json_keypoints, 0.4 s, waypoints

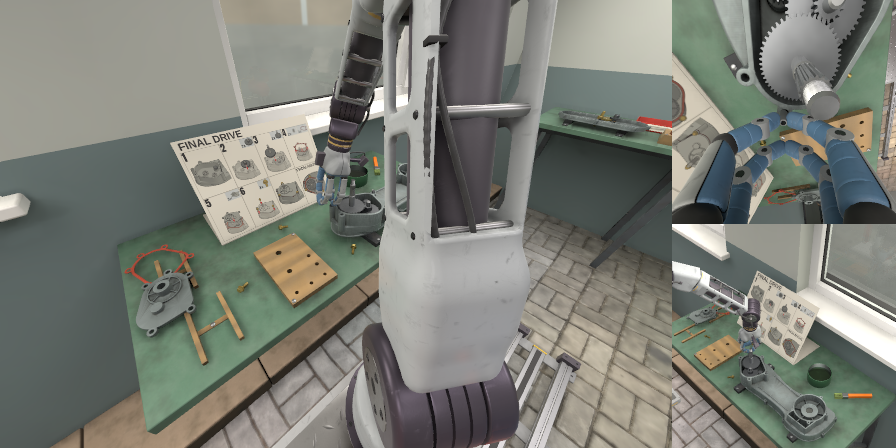R 742 -189 122, 9 21 -97, -95 32 -2, 4, tips 19 -10 146, 18 10 146, -18 6 146, -18 -4 146. Base. Head -39 40. Camera 303 136 490, 59 -48 -64, -63 -77 0
{"arm": {"points": [731.7, -214.2, 238.8, 753.7, -193.3, 122.1, 731.0, -185.5, 121.7], "thumb": [18.6, -10.2, 146.1], "index": [18.4, 9.8, 146.3], "middle": [-18.4, 6.2, 145.7], "ring": [-18.4, -4.3, 145.8]}, "base": [0.0, 0.0, 0.000], "head": [-0.685, 0.699]}

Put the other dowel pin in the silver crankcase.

{"arm": {"points": [731.7, -214.5, 243.5, 751.8, -192.5, 126.8, 732.8, -186.1, 126.4], "thumb": [18.7, 3.3, 139.9], "index": [18.4, -10.4, 136.2], "middle": [-18.4, -11.1, 136.1], "ring": [-18.4, 13.8, 135.5]}, "base": [0.0, -0.1, 0.000]}
